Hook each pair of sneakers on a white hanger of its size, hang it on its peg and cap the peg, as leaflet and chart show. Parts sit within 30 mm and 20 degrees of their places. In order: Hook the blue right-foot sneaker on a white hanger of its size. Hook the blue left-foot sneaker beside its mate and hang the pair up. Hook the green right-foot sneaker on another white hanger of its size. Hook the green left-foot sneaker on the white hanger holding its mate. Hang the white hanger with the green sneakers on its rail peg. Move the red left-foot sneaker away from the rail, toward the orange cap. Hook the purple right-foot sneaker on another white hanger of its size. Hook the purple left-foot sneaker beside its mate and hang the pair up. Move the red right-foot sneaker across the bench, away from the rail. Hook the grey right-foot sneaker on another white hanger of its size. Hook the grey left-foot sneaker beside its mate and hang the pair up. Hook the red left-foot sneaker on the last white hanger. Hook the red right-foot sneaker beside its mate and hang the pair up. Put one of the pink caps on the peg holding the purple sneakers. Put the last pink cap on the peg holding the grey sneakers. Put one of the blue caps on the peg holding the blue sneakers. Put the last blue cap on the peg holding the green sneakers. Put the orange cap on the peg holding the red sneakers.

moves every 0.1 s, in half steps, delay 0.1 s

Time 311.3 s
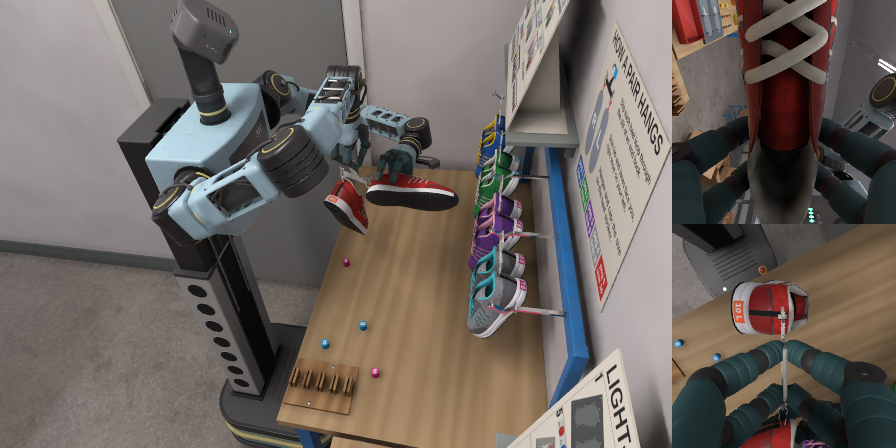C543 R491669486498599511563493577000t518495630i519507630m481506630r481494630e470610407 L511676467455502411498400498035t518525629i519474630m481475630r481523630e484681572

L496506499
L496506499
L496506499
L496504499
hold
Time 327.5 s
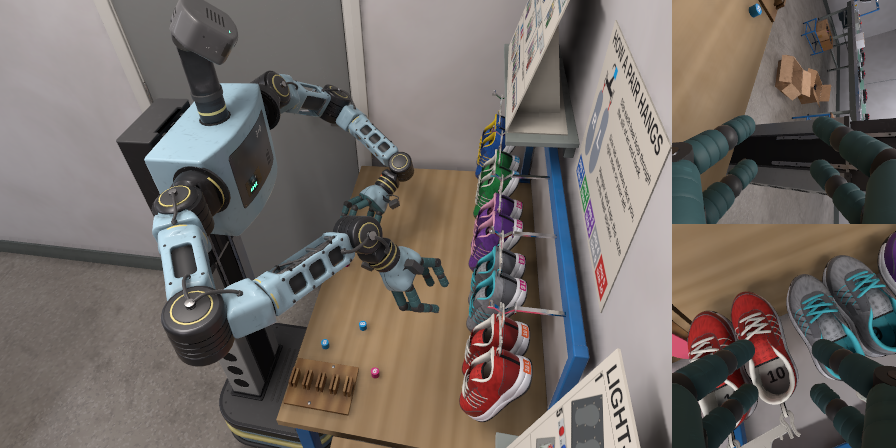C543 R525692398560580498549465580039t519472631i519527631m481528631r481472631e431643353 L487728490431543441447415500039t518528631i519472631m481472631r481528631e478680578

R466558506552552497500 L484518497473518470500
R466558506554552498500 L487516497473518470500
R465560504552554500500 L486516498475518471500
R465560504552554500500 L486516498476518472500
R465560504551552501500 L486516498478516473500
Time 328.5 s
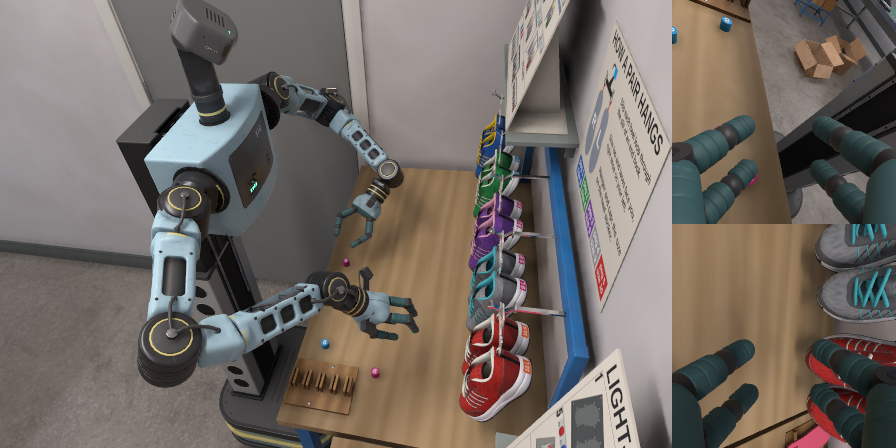C543 R511719400564576511576439478039t519472631i519527631m481528631r481472631e416654351 L481736489436550442423453544039t518528631i519472631m481472631r481528631e474683579

R467556498549546505500 L490516499483514477500
R467554498547546506500 L490516499483514477500
R467552498546544508500 L491514498484514479500
R469552497545544506500 L491514498484512479500
R470550495543542508500 L491516498486512480500
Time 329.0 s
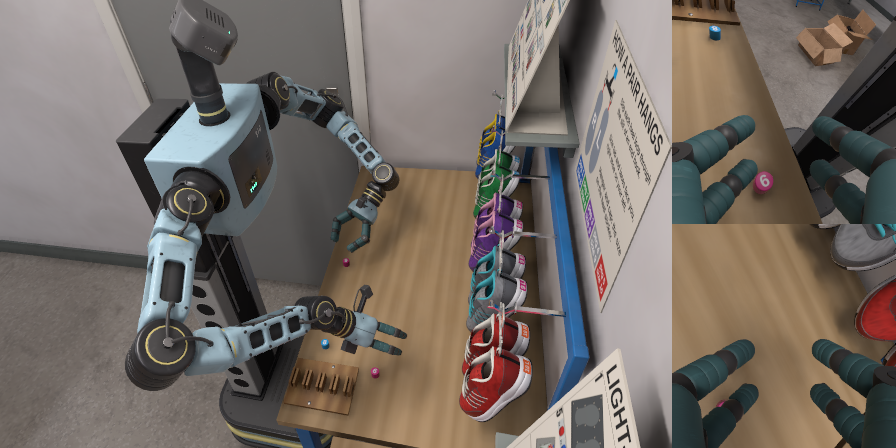C543 R504732399566574515562459433039t519472631i519527631m481528631r481472631e411657352 L480739488439553441423474558039t518528631i519472631m481472631r481528631e472684579

R470548495542540507500 L490518499486512480500
R473542495537536505500 L493516499487512481500
R476536498535532506500 L494516500489510482500
R481530497529526506500 L494516500490510487500
R486522498523522504500 L494514500493508489500
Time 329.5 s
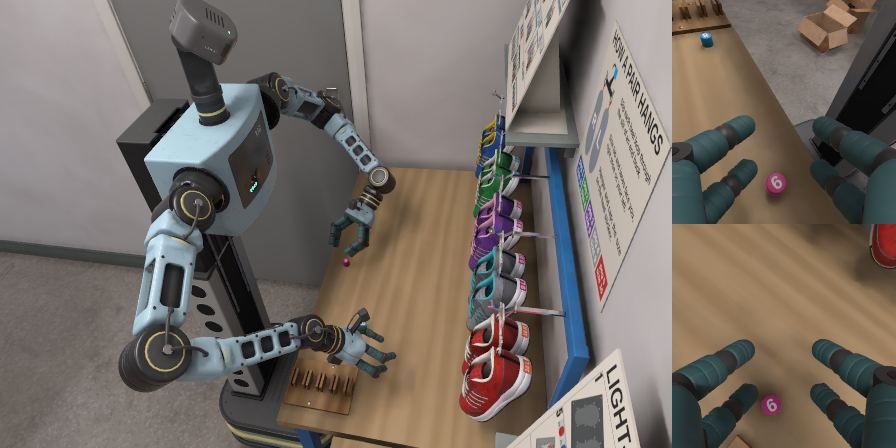C543 R498742398567572518539487409039t519472631i519527631m481528631r481472631e408660353 L478743488441555441426493567039t518528631i519472631m481472631r481528631e471685579

R488516498516516503500 L497510500494506492500
R491510498512512502500 L499508502
L499504502
L499502502500500497500
hold
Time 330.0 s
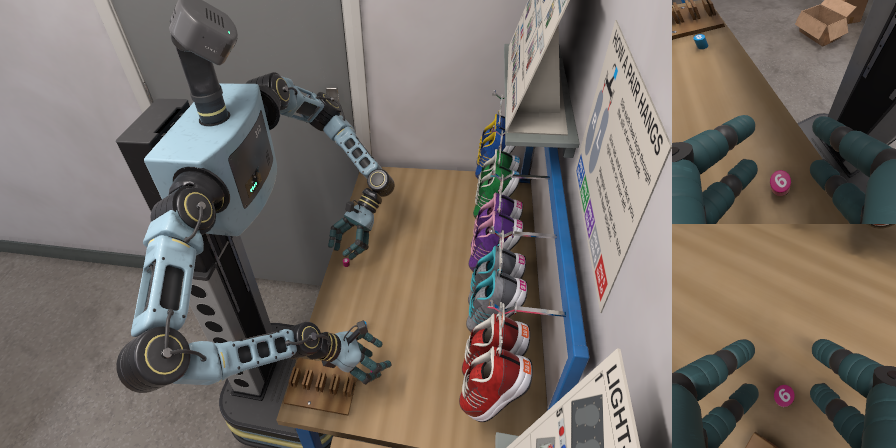C543 R496746397568571519527500404039t519472631i519527631m481528631r481472631e407662353 L478746488442556441428499570039t518528631i519472631m481472631r481528631e470686579

hold
R497500503
R498502506 L498506499
R498508509 L498514499
R500522506e513512503 L501526498
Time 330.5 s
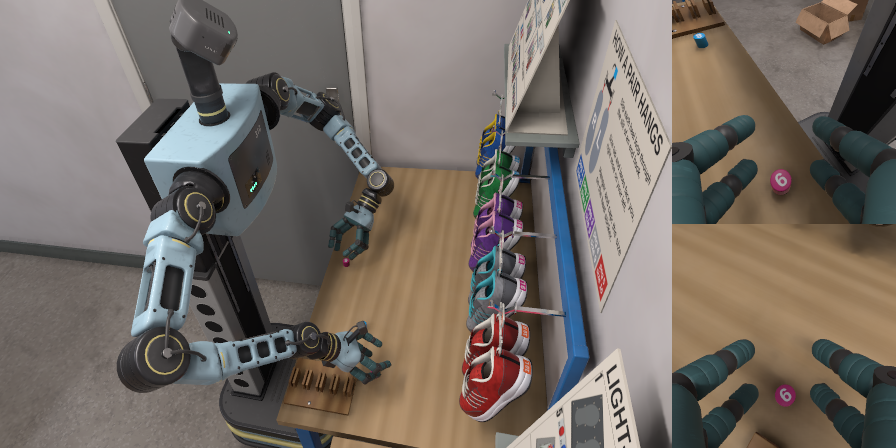C543 R496746398568571519527500404039t519472631i519527631m481528631r481472631e407662353 L478746488442556441428500570039t518528631i519472631m481472631r481528631e470686579

R503534500t500505500i500495500m500495500r500505500e513522506 L503536500t500494500i500505500m500505500r500495500
R501540496e508528509 L501538498
R498540496t500505500m500495500r500505500e499530510 L501534498500500500500i500505500m500505500r500495500
R497528497t500504499i500494499m500494499r500506499e497526510 L498526499t500496499i500505499m500505499r500495499
R497518497t500510497i500484495m500486496r500515495 L499518502t501500500i500502500m500502500r500498500
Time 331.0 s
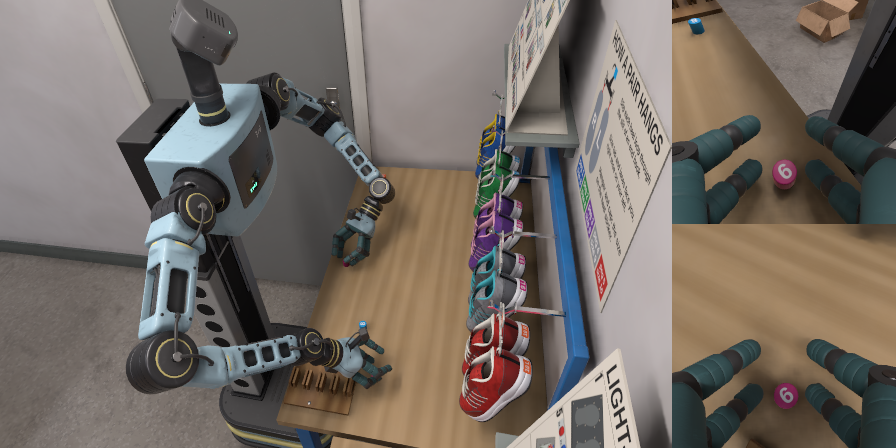C543 R496754398568571519527500404030t519477631i519523631m481524631r481477631e408667355 L479753487442556441429500570030t518522631i519476631m481476631r481524631e470689575

Rt499500500i500499500m500499500r500501500
R497504500t500497501i500504501m500503501r500496501 Lt500501500
Rm500506502r500493502
Rr500496501
Rm500501500r500499500
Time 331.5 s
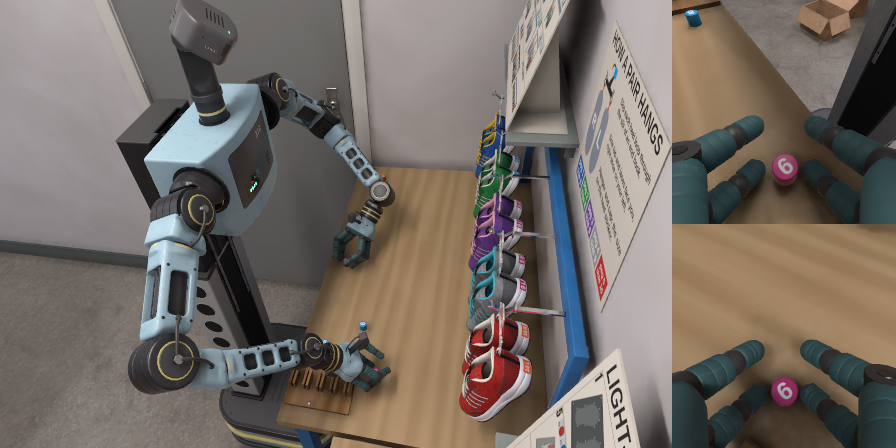C543 R496756397568571519527500404026t519478631i519520631m481521631r481479631e408669355 L479756487442556441429500570027t519522631i519478631m481478631r481522631e470690574

Lt500495500i500505500m500505500r500495500
R500498500
Rt500505500i500495500m500495500r500505500 Lt500495500i500505500m500505500r500495500
R501498498 Lt500496500i500505500m500505500r500495500
Rt500505500i500495500 Lt500497500i500504499m500504499r500495499
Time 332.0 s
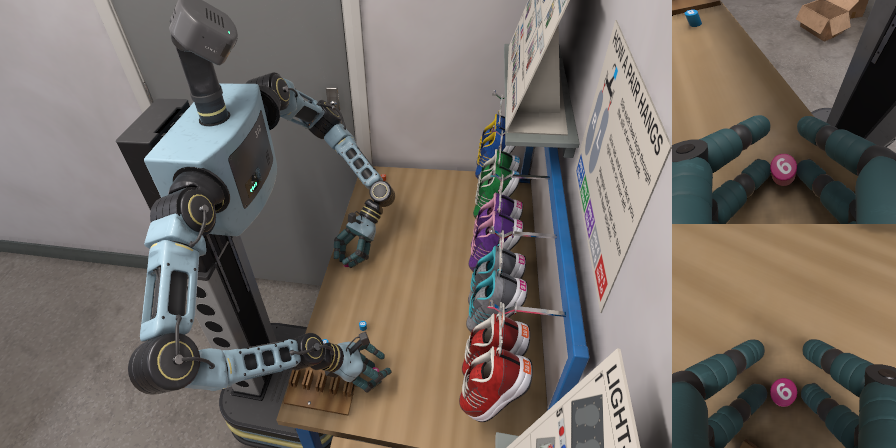C543 R496756397568571519527500404023t519480631i519520631m481520631r481480631e408669355 L479756487442556441429500570017t518516631i519483631m481483631r481517631e470690575

Rt500505500i500495500m500495500r500505500 Lt500498499i500504498m500504498r500495498
Rt500503499i500495499m500496499r500504499 Lm500504498
Rt500502499i500495498m500495498r500505498
Rt500501499
hold
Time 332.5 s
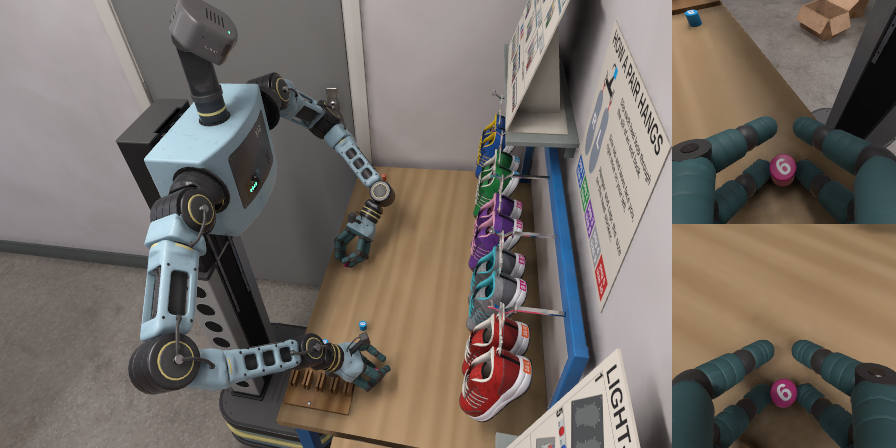C543 R496756397568571519527500404011t519486630i519513630m481516631r481484631e408669355 L479756487442556441429500570010t518514630i519488629m481483631r481516631e470690575

Rr500504499
hold
hold
R497488500 L497490500
R497476500m500497499 L499478502
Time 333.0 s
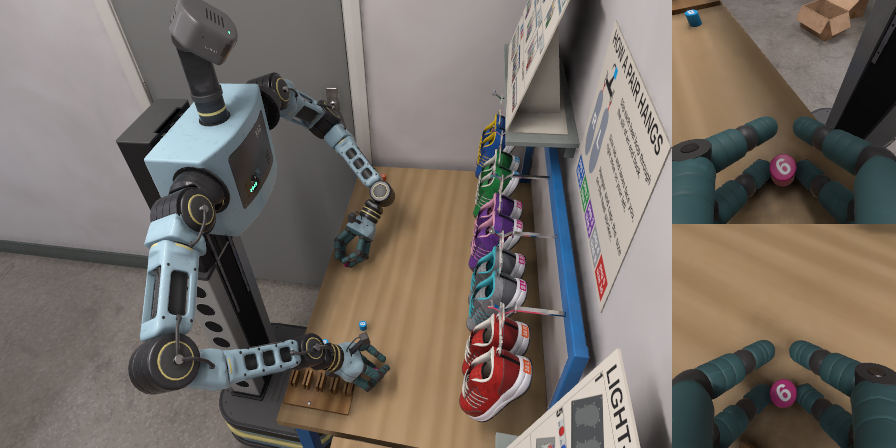C543 R496756397568571519527500404009t519486630i519512629m481516630r481484631e408669355 L479756487442556441429500570010t518514630i519488629m481483631r481516631e470690575

R497456500 L503456503504494498500
R497440503 L510438506510486498500
R499430502 L526418506514474496500
R499430502 L545404506520466496500e511436546
R499436502 L559396505520460496500
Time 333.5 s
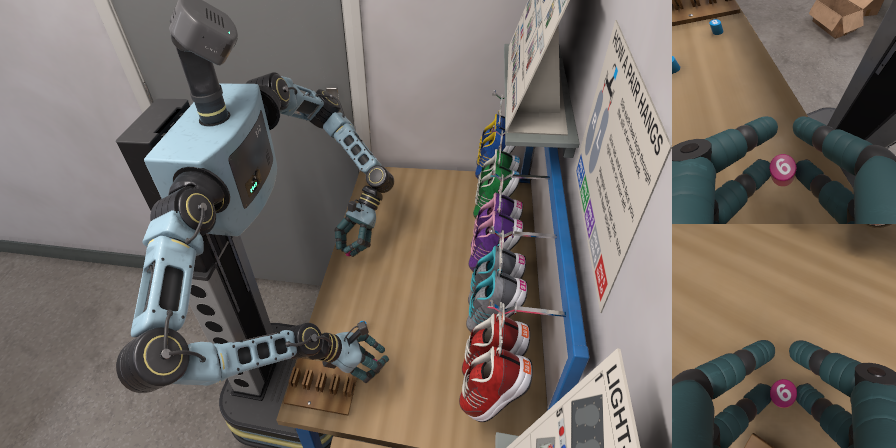C543 R496745397568571519527500404009t519486630i519512629m481516630r481484631e406663353 L482743488450561439421497562010t518514630i519488629m481483631r481516631e470684580

R499442502 L568394503520456496500
R499448502 L574398500520454496500
R499454502 L576400497518452494500
R499464502 L576404494517450496500
R499472502 L577408492514450496500
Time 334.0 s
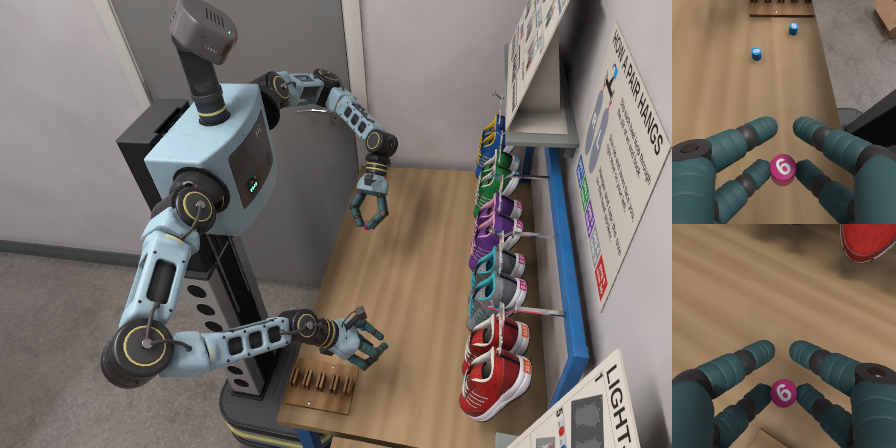C543 R496733397568571519527500404009t519486630i519512629m481516630r481484631e403655352 L499721488475573437405493530010t518514630i519488629m481483631r481516631e473671587

L577412489512450495500
L576414488511450493500
L575414485508448491500
L575414485505446491500
R497498500 L576414481504442493500
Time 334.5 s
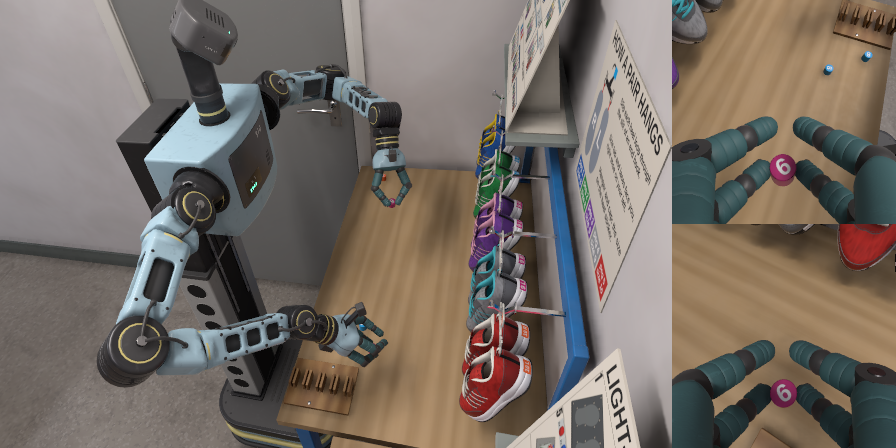C543 R496730397568571519527500404009t519486630i519512629m481516630r481484631e402653352 L517701485503580439400497491010t518514630i519488629m481483631r481516631e478666586

L578414479502440491500
L582412475499436489500
L583410471496434486500
L584410466493432484500
L585412462490430481500
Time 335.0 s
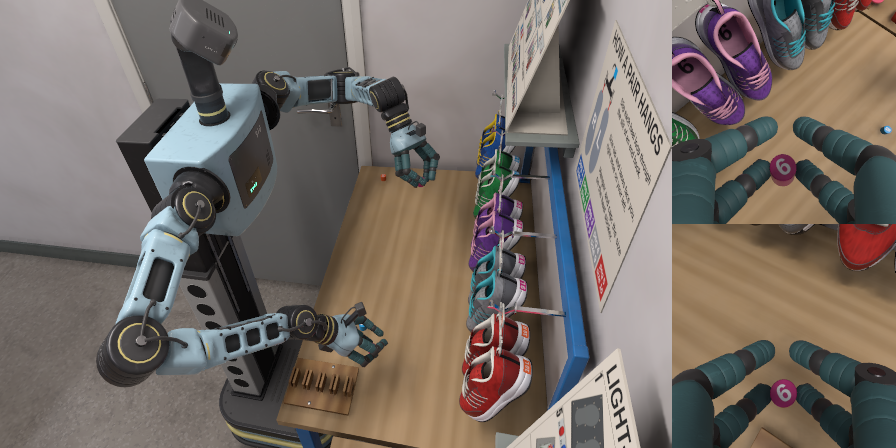C543 R496730397568571519527500404009t519486630i519512629m481516630r481484631e402653352 L536682480536578449416503446010t518514630i519488629m481483631r481516631e489666576

L582418459487430478500e559486411
L579426457483432477500e552484411
L570438457483438477500
L561452462483446477500
L550468469484456479500
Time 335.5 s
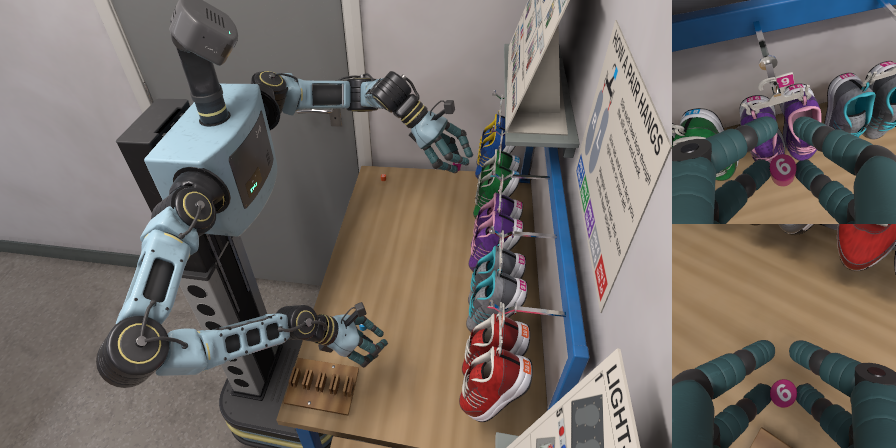C543 R496730397568571519527500404009t519486630i519512629m481516630r481484631e402653352 L555665471568566468454504411010t518514630i519488629m481483631r481516631e502663557

L540480474486466483500
L530492483490478487500
L519500490494486492500
L510502498
hold
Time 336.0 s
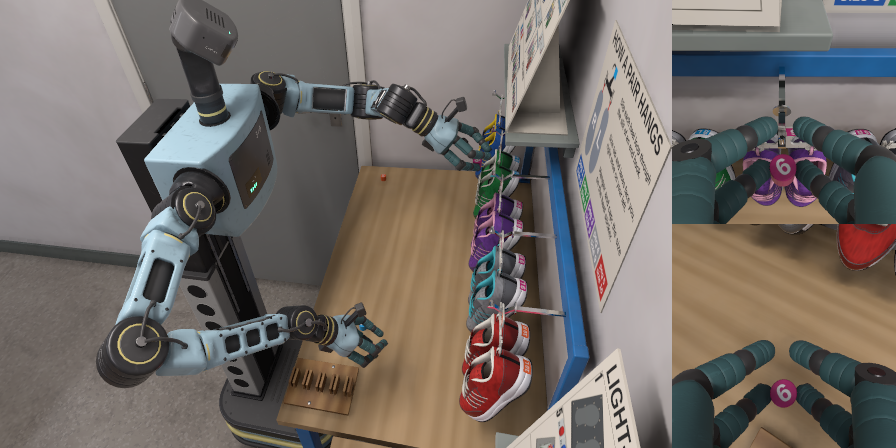C543 R496730397568571519527500404009t519486630i519512629m481516630r481484631e402653352 L564661466580556479475500403010t518514630i519488629m481483631r481516631e505663545

hold
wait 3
R500500503 L499500504
hold
hold
hold
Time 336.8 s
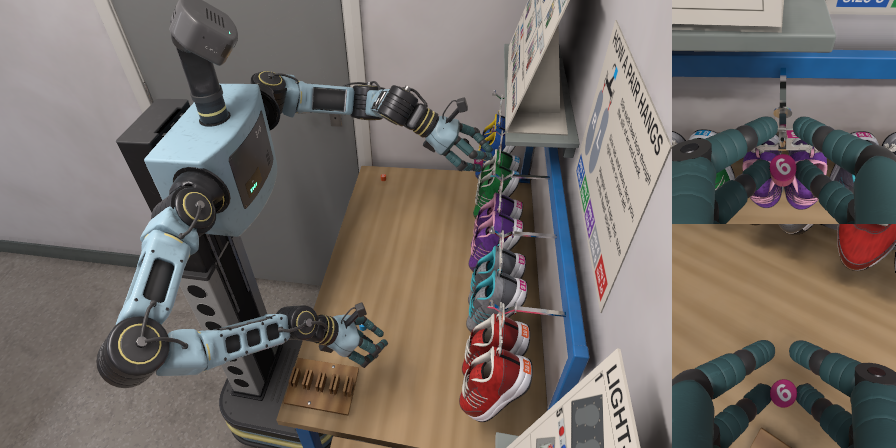C543 R496730397568571519527500404009t519486630i519512629m481516630r481484631e402653352 L564661466580556479475500403010t518514630i519488629m481483631r481516631e505663545

L508498499
L520498498
L531498495
L534498494
L528502495
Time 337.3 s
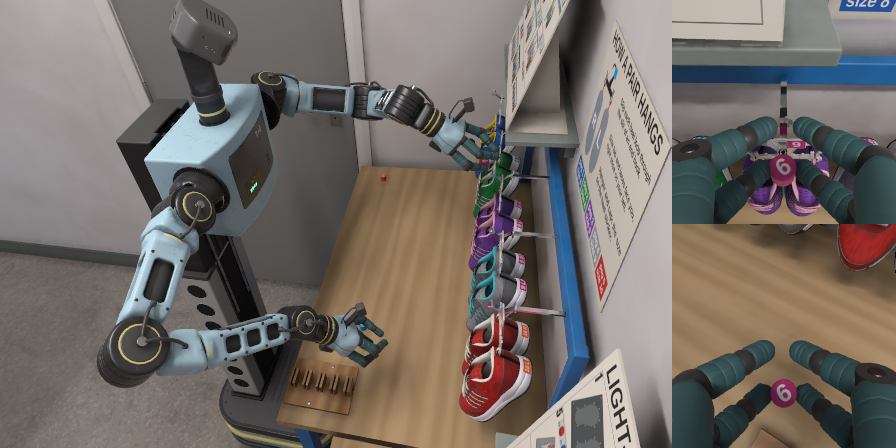C543 R496730397568571519527500404009t519486630i519512629m481516630r481484631e402653352 L568661465580556479475500403010t518514630i519488629m481483631r481516631e505663544

L520504498
L510504501e502494501
Le500496503
hold
hold
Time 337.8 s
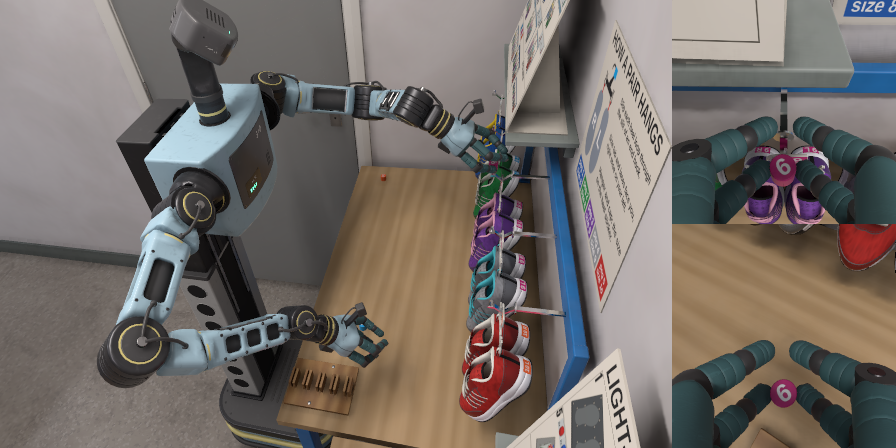C543 R496730397568571519527500404009t519486630i519512629m481516630r481484631e402653352 L572662464580556479475500403010t518514630i519488629m481483631r481516631e506662542

hold
L499500502
L499502502
L499506502
L497510503
L497512503
L497512503
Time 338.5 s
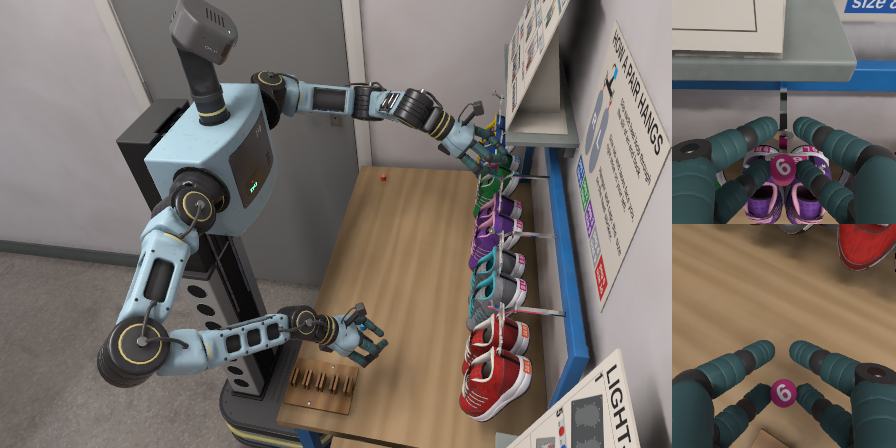C543 R496730397568571519527500404009t519486630i519512629m481516630r481484631e402653352 L572663464580556479475500403010t518514630i519488629m481483631r481516631e506663543

L497512503
L497510503
L497506503
hold
hold
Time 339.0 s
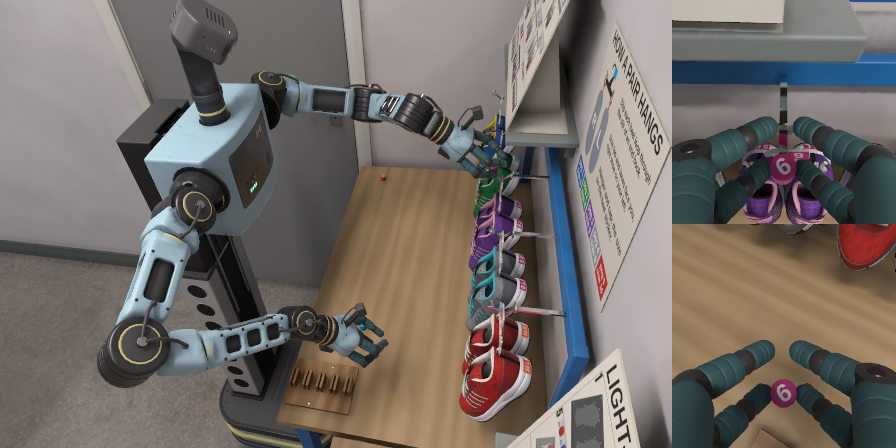C543 R496730397568571519527500404009t519486630i519512629m481516630r481484631e402653352 L572666464580556479475500403010t518514630i519488629m481484631r481516631e505664543

hold
Lt500503500i500497501m500501499r500499499
Lt500507501i500492502m500496500r500504500
Lt500509501i500489502m500493501r500508501
Lt500507501i500491501m500493501r500508501
hold
Lr500502500
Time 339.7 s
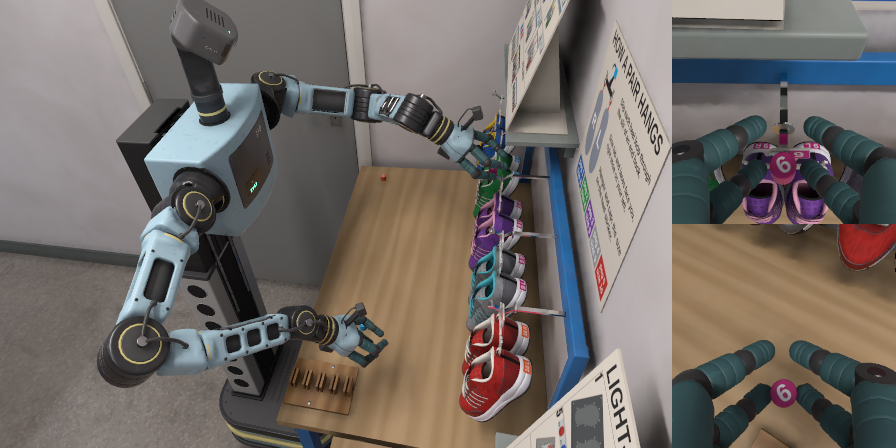C543 R496730397568571519527500404009t519486630i519512629m481516630r481484631e402653352 L572666464580556479475500403027t518522631i519479631m481478631r481522631e505664543

Lr500501500
hold
hold
L499498502
L499496502
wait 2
L497498503
hold
